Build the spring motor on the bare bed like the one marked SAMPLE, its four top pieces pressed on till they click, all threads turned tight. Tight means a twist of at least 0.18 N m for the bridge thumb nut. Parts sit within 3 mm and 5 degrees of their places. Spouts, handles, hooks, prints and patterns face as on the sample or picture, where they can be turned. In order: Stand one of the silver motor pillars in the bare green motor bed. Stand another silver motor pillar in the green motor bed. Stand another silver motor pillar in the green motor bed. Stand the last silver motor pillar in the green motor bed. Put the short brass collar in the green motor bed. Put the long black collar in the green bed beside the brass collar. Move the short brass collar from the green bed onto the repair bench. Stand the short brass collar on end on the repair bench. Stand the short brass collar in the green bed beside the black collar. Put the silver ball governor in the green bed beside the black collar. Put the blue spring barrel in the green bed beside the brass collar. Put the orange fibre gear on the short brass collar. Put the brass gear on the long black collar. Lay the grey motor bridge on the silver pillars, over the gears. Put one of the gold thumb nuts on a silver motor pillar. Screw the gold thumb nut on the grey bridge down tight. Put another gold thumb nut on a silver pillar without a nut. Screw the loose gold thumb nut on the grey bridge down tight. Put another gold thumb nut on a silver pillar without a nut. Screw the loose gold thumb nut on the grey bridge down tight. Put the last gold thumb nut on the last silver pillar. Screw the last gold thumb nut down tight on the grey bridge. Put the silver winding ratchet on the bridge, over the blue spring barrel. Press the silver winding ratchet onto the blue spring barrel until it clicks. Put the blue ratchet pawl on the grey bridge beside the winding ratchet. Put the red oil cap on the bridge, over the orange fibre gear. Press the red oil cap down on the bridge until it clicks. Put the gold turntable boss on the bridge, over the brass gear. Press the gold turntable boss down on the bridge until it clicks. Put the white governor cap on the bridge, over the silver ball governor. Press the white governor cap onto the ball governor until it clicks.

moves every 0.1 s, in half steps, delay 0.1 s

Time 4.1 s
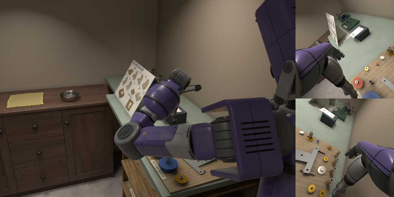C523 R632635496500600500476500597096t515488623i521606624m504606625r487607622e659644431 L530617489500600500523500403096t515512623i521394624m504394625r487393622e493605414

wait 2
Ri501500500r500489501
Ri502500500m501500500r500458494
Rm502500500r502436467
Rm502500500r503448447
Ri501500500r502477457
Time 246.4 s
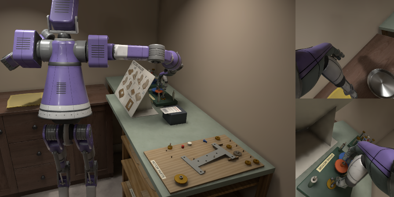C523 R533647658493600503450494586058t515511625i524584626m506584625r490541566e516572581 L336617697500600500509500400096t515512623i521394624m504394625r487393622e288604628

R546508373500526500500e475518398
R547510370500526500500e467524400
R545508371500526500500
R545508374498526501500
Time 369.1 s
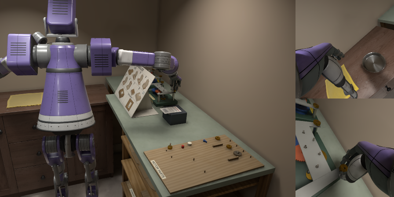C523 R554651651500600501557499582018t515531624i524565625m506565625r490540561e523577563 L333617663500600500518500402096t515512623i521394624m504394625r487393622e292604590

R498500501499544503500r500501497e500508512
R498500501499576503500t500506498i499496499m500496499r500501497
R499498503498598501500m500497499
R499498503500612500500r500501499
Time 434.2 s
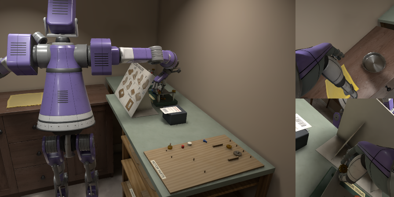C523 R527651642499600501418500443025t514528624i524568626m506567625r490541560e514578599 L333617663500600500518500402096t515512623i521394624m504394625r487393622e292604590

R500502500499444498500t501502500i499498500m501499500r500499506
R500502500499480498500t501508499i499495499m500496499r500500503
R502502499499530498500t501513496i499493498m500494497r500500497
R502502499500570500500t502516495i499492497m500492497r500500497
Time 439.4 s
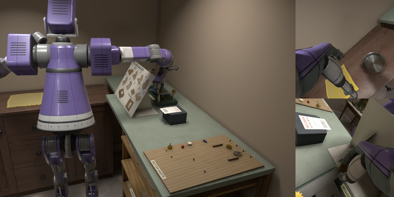C523 R527651642499600500442500419021t515529624i523566625m506565625r490540565e512577604 L333617663500600500518500402096t515512623i521394624m504394625r487393622e292604590

R502500499499500498500t501510497i499495499m500495498r500500498
Rt501515495i499493498m500493497r500500497
hold
R501500497500506500500t502514496i499491498m500492498r500500497
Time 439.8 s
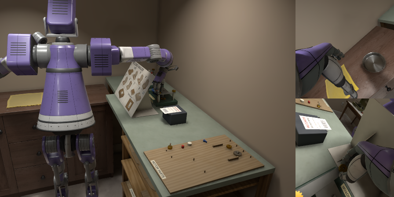C523 R527651642500600500442500419019t514531623i523565625m506564625r490541563e512577604 L333617663500600500518500402096t515512623i521394624m504394625r487393622e292604590

R501500497500536500500r500500497
R501500497500570500500i499492498
R502500499500598500500t503515496m499493497r500501497
R501500497500610500500t503513496i499494498m499494497
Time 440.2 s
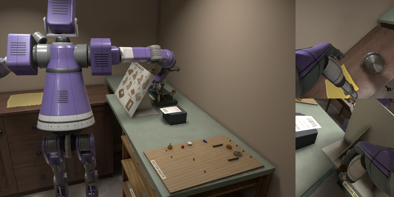C523 R527651642500600500419500441018t514530624i524564625m507563625r490541560e513578602 L333617663500600500518500402096t515512623i521394624m504394625r487393622e292604590

R501500497500614500500t503511497i499495498m499495498r500501497
R501500497501614502500t502510498i499496499m500496499
R501500497503616501500t503512497i499495499m500495499r500501498e529496379
R500500496503614501500t503515496i499493498m500494498e524504370
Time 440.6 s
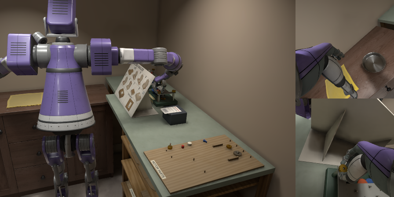C523 R527651642501600499400501507019t514530624i523564625m506563625r490542557e520577585 L333617663500600500518500402096t515512623i521394624m504394625r487393622e292604590

R498500497501604502500t503514496i499493498
R497500499501588502500t502510497i500495498m500495498
R497500499501558502500t502503499i500499499m500498499
R498498501503520501500t501500500i500501500m499500500
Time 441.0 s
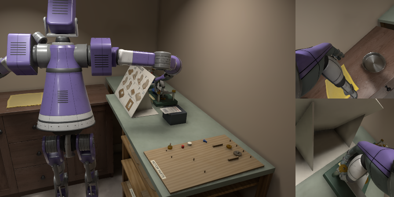C523 R527652641500600499433501575019t512530624i524564625m506564625r490543556e523577563 L333617663500600500518500402096t515512623i521394624m504394625r487393622e292604590

R500500500500474500500t502499500i499502501m500501500
R501500502500436500500t501499500i500503501m500501500
R501500502500406500500t501498500i500503500m500502500
R499500503500392500500
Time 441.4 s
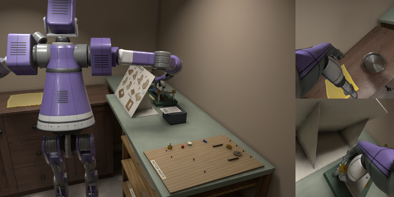C523 R527651641500600500417500556023t514528624i523567626m506566626r490543556e523577566 L333617663500600500518500402096t515512623i521394624m504394625r487393622e292604590

R499500503498386501500i500501500
R499500503498386501500r500499503
R499500503500386500500r500499505
R498502501499386498500t501499500i500499500m501500500r500499505
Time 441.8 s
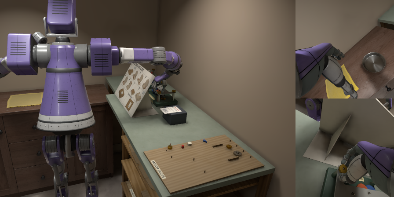C523 R527651642499600501402500480026t514527624i524568625m506568626r490542557e518577590 L333617663500600500518500402096t515512623i521394624m504394625r487393622e292604590

R498502501499394498500r500499506
R498502501497408499500t501502501i500497500m500497500r500499506
R500500500497444499500t500502500i500499500m500498499
R500500500499480498500t501508498i500496499m500496498r500500501
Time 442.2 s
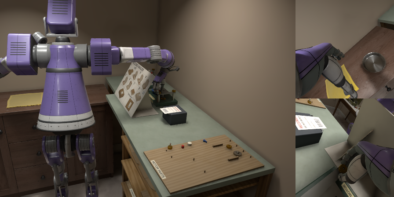C523 R527651642499600500437499422024t515527624i524566625m506566626r490541565e512578602 L333617663500600500518500402096t515512623i521394624m504394625r487393622e292604590

R502500499501530497500t500501500i500499500m500499500r500500501
R501502497500570500500t500506498i500496499m500497499r500500499
R501500497500596500500t501512497i499494498m500494498r500500497
R502500499500608500500t502517495i499492498m500492497
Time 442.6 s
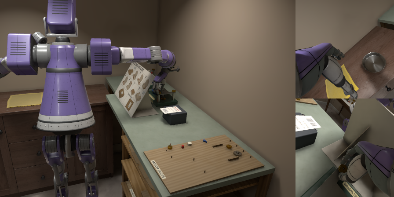C523 R527651642500600500419500441021t514529624i524564625m506565625r490541565e513578601 L333617663500600500518500402096t515512623i521394624m504394625r487393622e292604590

R502500499500616500500r500500497
R500498500500614500500t506515496r500500497
R500498496500616500500i498492498m499493498e531492378 Le500502500
R500498496503612501500t509514496r500500497
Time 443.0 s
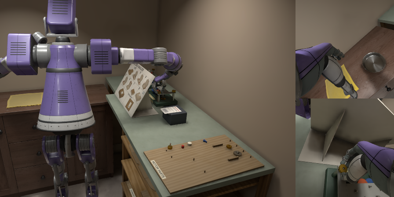C523 R527651642501600499402501518017t510532623i524564625m507563624r490541561e519577586 L333617663500600500518500402096t515512623i521394624m504394625r487393622e292604590

R499500494503602501500t510513497i498493498r500501497
R499498494501588502500t509509498i499496498m500496498r500500498
R498498497500556500500t504503500i500498500m500499500r500500501
R496498498502520499500t501499500i500499500m500501500
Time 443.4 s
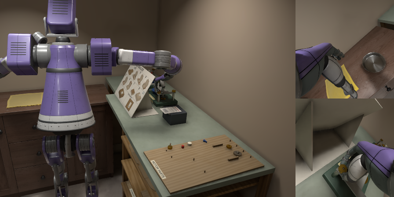C523 R528651641499600500434500575016t508532623i524564625m506563625r490541558e523576564 L333617663500600500518500402096t515512623i521394624m504394625r487393622e292604590

R496500498500478500500t502498500i499500500m500501500r500500502
R498500497500442500500t503498500i499501500m500503500
R500502500500416500500t502498500i500502500m501503500
R500502500500404500500t502497500i500504500m501504500
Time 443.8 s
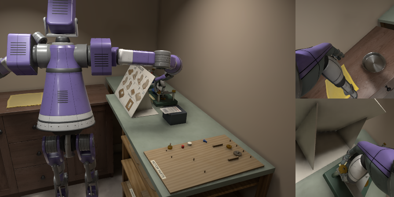C523 R527651641500600500424500565021t508529623i524566625m506565625r490541560e523576566 L333617663500600500518500402096t515512623i521394624m504394625r487393622e292604590

R499500503500402500500i500503500
R498500501499400498500t503497501m500502500r500499503
R498502501499410498500t504498501r500499504
R498502501499422498500t504498501m500501500r500500504
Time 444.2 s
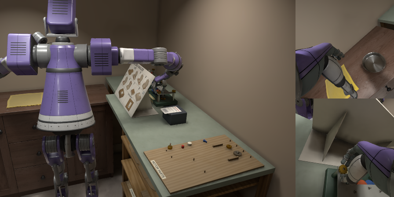C523 R527651641500600501400500495028t511526624i524569626m507569625r490540562e520577585 L333617663500600500518500402096t515512623i521394624m504394625r487393622e292604590

R501500502499452498500r500500503
Rt502499500
hold
Rr500500501
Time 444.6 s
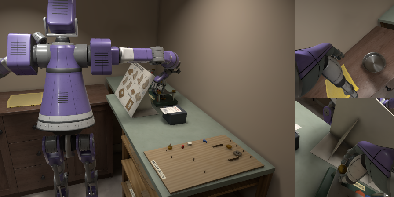C523 R527651642500600500406500467030t514524624i524569626m507570625r490540565e516578595 L333617663500600500518500402096t515512623i521394624m504394625r487393622e292604590

Ri500501500
R500502500
Rt500502500i500497500m500498500
Rt500504500i500494500m500495500
Rt500504500
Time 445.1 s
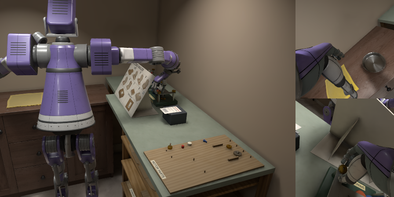C523 R527651642500600500405500467030t515524624i524570626m507570625r490540566e516578595 L333617663500600500518500402096t515512623i521394624m504394625r487393622e292604590

Rt500504500i500494500m500495500
Rt500504500i500499500m500495500
Rt500499500m500495500
Rt501510497i499493498m499496498r500500499
Rt502521493i498487496m499491495r500500497
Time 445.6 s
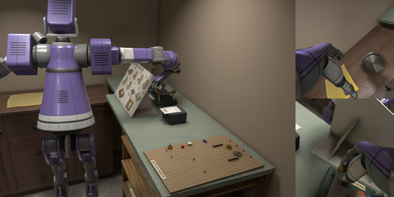C523 R527651641500600500405500467021t515527624i524564626m507563626r490540566e516578595 L333617663500600500518500402096t515512623i521394624m504394625r487393622e292604590

R502500499498502501500t502522493
R500500500498516501500i498488496m500490496r500500497
R500500500500532500500r500500497
R500500500502544499500i498488496r500500497
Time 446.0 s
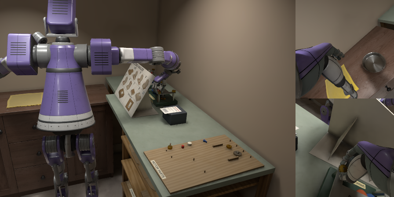C523 R527652641500600499403500474018t514529624i524562625m506563625r490540563e516578595 L333617663500600500518500402096t515512623i521394624m504394625r487393622e292604590

R500500500502552499500t504522493i498488496r500500497
R501500502500556500500t505525491i498487495m499487494r500500497
R501498502500556500500t507528489i497487495m499485493
R502498503500556500500t509529488i497487495m498483492r500501498
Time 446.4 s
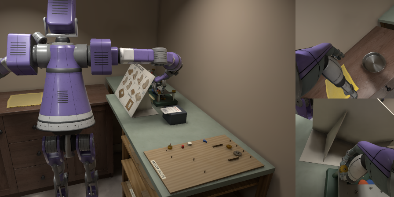C523 R527652641500600499400500509017t511530623i525560625m507565625r490540559e519577586 L333617663500600500518500402096t515512623i521394624m504394625r487393622e292604590

R502498503503556501500t511528489r500501498e510498440
R502498503503552501500m498482492
R500498504502544499500
R500498504502526499500t513527489i496487495r500501499
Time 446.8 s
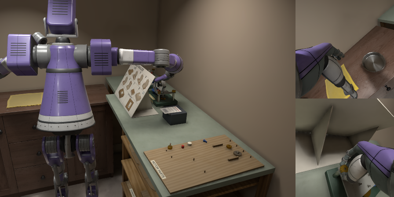C523 R527652640500600499410500544015t509532623i525560625m505564625r490541557e522577574 L333617663500600500518500402096t515512623i521394624m504394625r487393622e292605590

R501498506
hold
Rt515527489r499501500
R501500502500500500500
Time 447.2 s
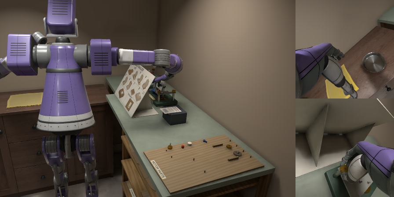C523 R527652640500600499414500550015t509532623i524560625m505564625r490542556e522576571 L333617663500600500518500402096t515512623i521394624m504394625r487393622e292605590

hold
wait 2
R500500500500500500500t515528489i497486495
hold
hold
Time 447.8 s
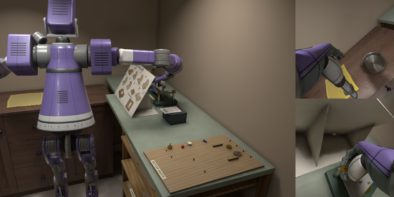C523 R527652640500600499413500550015t511531623i524560625m505565625r489543556e522576571 L333617663500600500518500402096t515512623i521394624m504394625r487393622e292605590

hold
Rt514527489i497487495
R502500503502498499500t507513496i498494498m500492497
R501498506502494499500t500499500i500501500m500500501
R501498506502486499500m500501500
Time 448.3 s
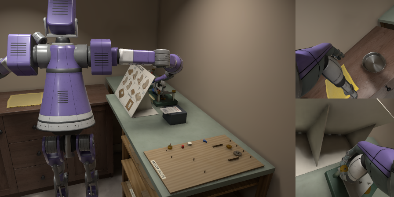C523 R527652640500600499412500548016t512531623i525560625m505565625r489543556e522576571 L333617663500600500518500402096t515512623i521394624m504394625r487393622e292605590

R501498506502480499500t500499500i500502500m500502500
R500498504500484500500t500499500i499502500m500502499
Rt500497500i499502500m500503500
R501500502i499502500m500502500
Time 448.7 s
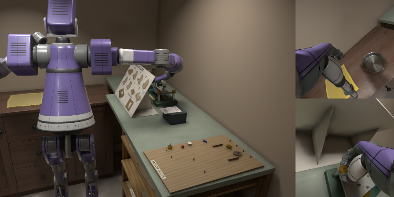C523 R527651641500600500408500538022t512528624i525564626m505567625r489543556e522576575 L333617663500600500518500402096t515512623i521394624m504394625r487393622e292605590

Ri500501499m500499500
Rm500499500
R500496500t501498500i500503499m500501500r500499501
R500478500t502498500i499505500m501502500r500499505
R502456499
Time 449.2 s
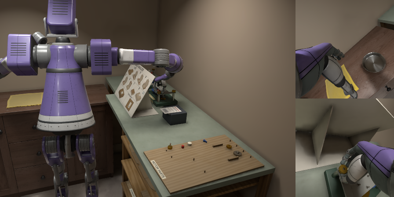C523 R527651641500600500408500538026t512526624i524566625m505568625r489543556e522576575 L333617663500600500518500402096t515512623i521394624m504394625r487393622e292605590

R512440493502508499500t502500501i500501501r501499505
R525440483500520500500r501499505
R543468471500538500500r500499505
R560498463500552500500t501500500r500499503
